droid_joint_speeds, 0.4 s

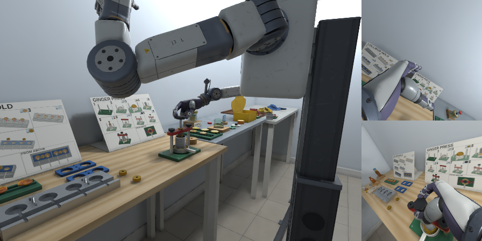R joints 5 64 -35 124 -119 20 -126, 436 -139 193, -1 81 -59, 100 5 6, 38, tips 14 19 124, 24 68 125, 6 76 126, -10 42 56, -22 42 51. L joints 62 35 -13 117 63 -85 96, 552 137 605, 24 -91 -34, -95 -29 9, 96, tips 15 12 123, 21 -106 124, 4 -106 125, -13 -107 122, -28 -104 102. Torso joints 836. Base. Camera 2 779 368, 42 -89 -19, -90 -43 1

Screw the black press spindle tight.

[0.00, 0.01, 0.00, 0.00, 0.01, -0.01, -0.01, 0.41, 0.002, -0.017, 0.000, 0.000, 0.028, 0.000, 0.000, 0.017, -0.002, 0.000, -0.005, 0.015, -0.001, -0.002, 0.007, 0.00, 0.00, 0.00, 0.00, 0.00, 0.00, 0.00, 0.00, 0.000, 0.000, 0.000, 0.000, 0.000, 0.000, 0.000, 0.000, 0.000, 0.000, 0.000, 0.000, 0.000, 0.000, 0.000, 0.000, 0.000, 0.000, 0.000]
